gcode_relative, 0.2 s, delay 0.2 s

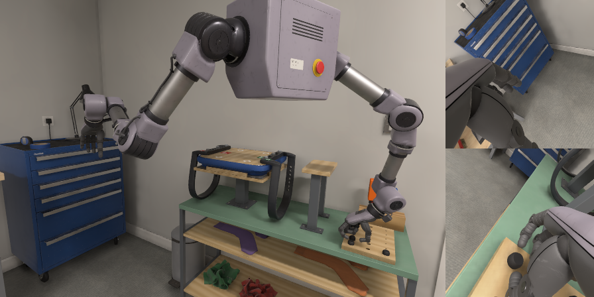R -71 -405 738, 0 0 -100, 91 42 0, 21, tips 15 21 109, 23 72 110, 5 43 74, -11 40 66, -27 37 59. L 592 424 1066, 0 0 -100, -100 0 0, 96, tips 15 12 123, 26 -105 124, 5 -106 125, -16 -106 122, -40 -102 103. Base. Camera -519 555 1263, 81 -55 -17, -56 -83 2

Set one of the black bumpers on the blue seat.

T1 G91 G1 X1.9 Y0.3 Z-9.7 A0.0 B0.0 C0.0 S21.6
